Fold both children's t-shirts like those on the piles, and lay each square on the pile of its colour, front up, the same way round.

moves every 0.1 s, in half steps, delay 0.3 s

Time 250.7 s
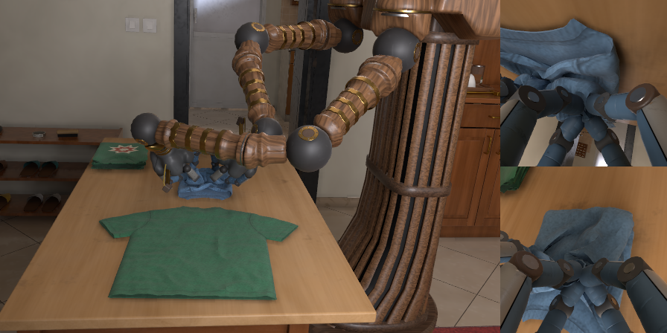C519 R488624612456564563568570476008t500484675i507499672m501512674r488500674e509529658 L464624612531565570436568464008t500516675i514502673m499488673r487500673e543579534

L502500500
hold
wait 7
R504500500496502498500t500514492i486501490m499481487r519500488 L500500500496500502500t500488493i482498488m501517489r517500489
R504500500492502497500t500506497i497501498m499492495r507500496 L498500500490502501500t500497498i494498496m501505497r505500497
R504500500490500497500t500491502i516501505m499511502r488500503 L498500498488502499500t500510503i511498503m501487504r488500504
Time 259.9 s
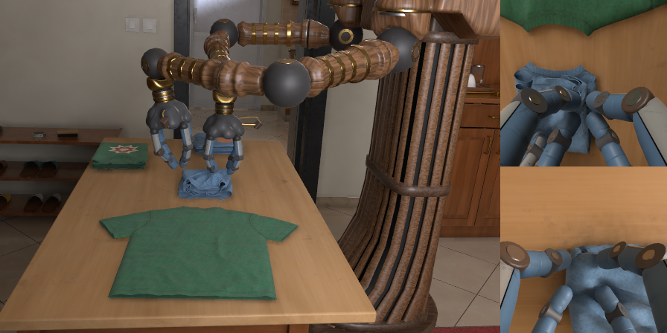C519 R489628637500600500436500423047t500467679i533500679m500533679r467500679e485531737 L458610597521598502437515424016t500518679i518500679m500482679r483500679e528541533

hold
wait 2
R502504498
hold
R502504498
R502506498
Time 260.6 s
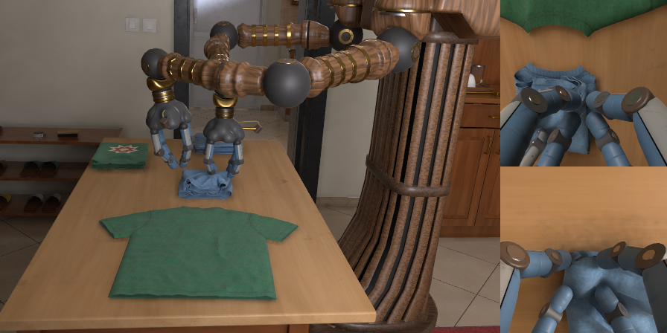C519 R489631637500600500436500423046t500467679i533500679m500533679r467500679e485533736 L458610596521598502437515424016t500518679i518500679m500482679r483500679e528541533

hold
hold
R502504500
hold
R502504498
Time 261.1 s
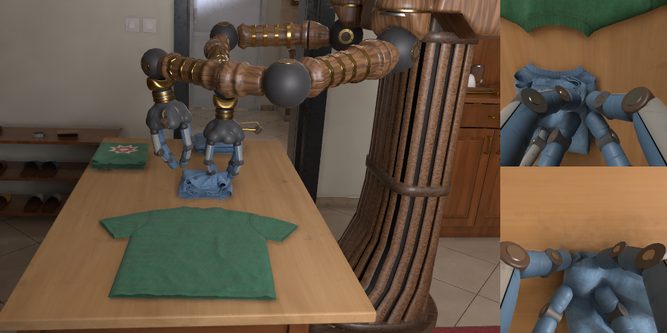C519 R489631637500600500436500423046t500467679i533500679m500533679r467500679e485534736 L458610596521598502437515424016t500518679i518500679m500482679r483500679e528541533

R502506498
Rt500502499i497500499m500498499r502500499
R500504498t500505498i493500497m500494498r507500497
Rt500501500i499500500m500500501r501500500
R500504496t500505498i493500497m500493497r507500497
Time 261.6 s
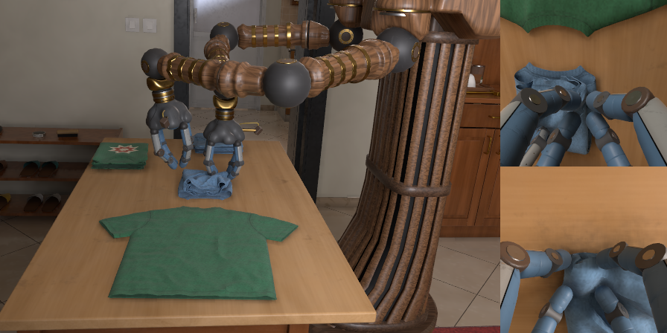C519 R489632637500600500436500423046t500467679i533500679m500533679r467500679e485534736 L458610596521598502437515424016t500518679i518500679m500482679r483500679e528541533

Rt500511495i484500492m500484492r516500493
R502504498t500516492i477500488m500477488r523500488
Rt500511495i483500492m500484492r516500492
R502504498t500504499i493500498m500493498r507500497
R502504498t500500501i498501500m500498500r502501500
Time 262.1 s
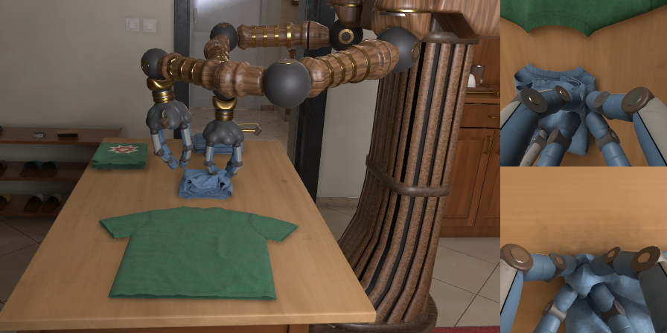C519 R489632637500600500436500423024t500477675i520500673m500521673r480500674e485535736 L458610596521598502437515424016t500518679i518500679m500482679r483500679e528541533

R502506498t500498502i501501502m500501502r499501502
Rt500497502i503501502m500504502r497501502
Rt500497502i505501503m500505503r496501502
R502506500t500497502i505500503m500505503r496500503
Rt500497502i505500503m500505503r496500503
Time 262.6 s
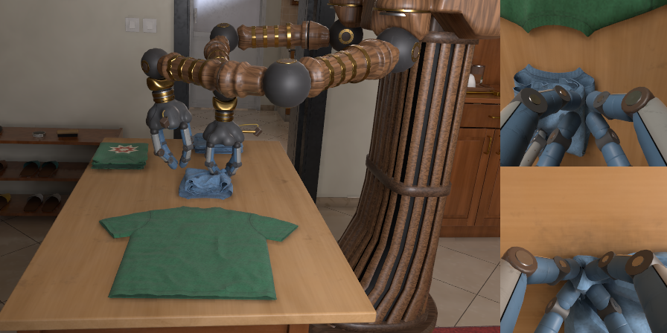C519 R489633637500600500436500423018t500480675i517500673m500517673r482500674e485535736 L458610596521598502437515424016t500518679i518500679m500482679r483500679e528541533

R500506498i504500502m500505503r496500502
R500506498i503500502m500505503r496500502
Rt500499501m500505503
Ri502500501m500506503r496500502
R502508498
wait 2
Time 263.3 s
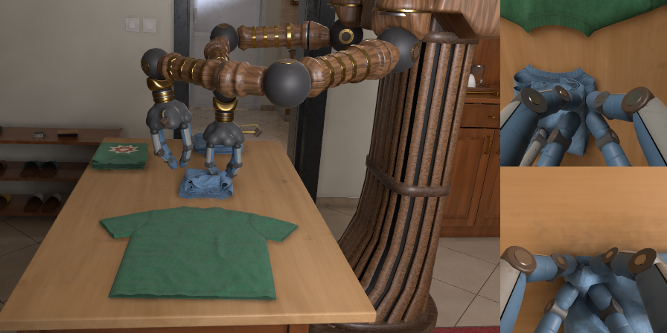C519 R489633637500600500436500423026t500475678i524500678m500521675r478500676e485535736 L458610596521598502437515424016t500518679i518500679m500482679r483500679e528541533

hold
Rt500499500i502500501
R500508498r496500502
Rt500501500i500500501m500505503r497500502
R500508496t500504498i496501498m500501501r502500499
Rt500507497i491501496m500497499r506500497
R500506498t500507497m500497499
R500506498t500509496i488500494m500492496r511501495
Rt500511494i484500491m500486493r516501492
R502506496t500515491i478500486m500480488r522501487
R502506496t500514492i478500486m500480488r522501487
